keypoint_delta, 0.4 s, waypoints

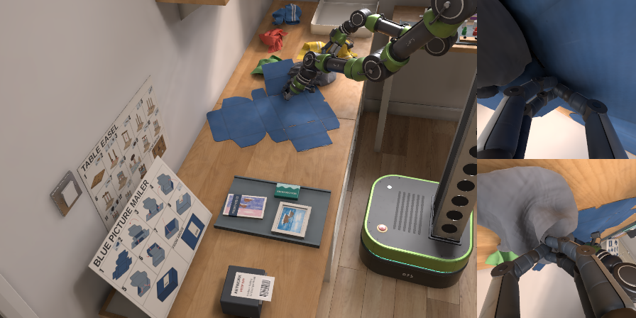R 282 1122 1760, -58 70 -42, 33 -27 -90, 0, tips 0 -19 142, 12 -7 143, -12 -13 140. L 96 1202 1644, -42 72 55, -34 44 -83, 0, tips 0 4 143, 12 -7 143, -12 -3 146. Base. Camera 1221, -7 70 72, 100 10 0

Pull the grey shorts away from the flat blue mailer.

R495508503501502504504500496t500508497i500490493m500496498 L504519498501504493500505494t500501501i500504503m500499500 B500500500
